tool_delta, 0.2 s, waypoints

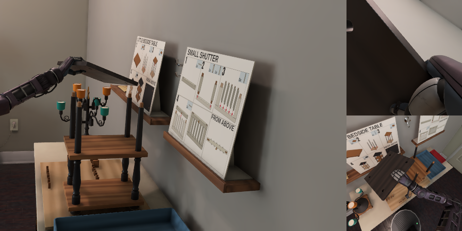R -357 205 1604, 81 16 56, -2 -95 31, 10, tips 13 25 104, 18 49 105, 4 48 105, -10 46 102, -22 46 92. Base. Camera 707, 2 23 97, 100 -9 0

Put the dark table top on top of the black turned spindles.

R462496488485452514490t500541475i498477488m500490495r501494497l502496499 B500500500
